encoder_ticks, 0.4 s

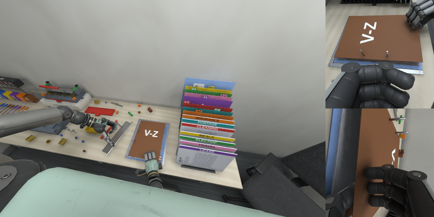R joints -6 7 -79 87 54 -13 5, 348 142 52, 84 37 -40, 35 19 92, 0, tips 0 -21 144, 23 -10 127, 0 -10 127, -23 -11 127. L joints 61 82 -99 93 -32 41 107, 420 364 153, 14 -76 -64, -99 -7 -14, 54, tips 0 94 133, 23 22 98, 0 22 98, -23 22 98. Torso joints 855. Base. Head 10 50. Camera 128 17 797, 63 11 -77, 17 -98 0
1980,2126,1144,3035,2659,1900,2105,0,0,-21,144,23,-10,127,0,-10,127,-23,-11,127,2743,2981,924,3112,1685,2510,3266,54,0,94,133,23,22,98,0,22,98,-23,22,98,855,0,0,2048,2163,2617

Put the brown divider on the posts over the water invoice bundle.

1988,2125,1136,3025,2662,1894,2116,0,0,6,130,23,-20,121,0,-19,122,-23,-19,123,2744,2982,924,3113,1684,2510,3266,54,0,94,134,23,22,98,0,22,98,-23,22,98,854,0,0,2048,2162,2616
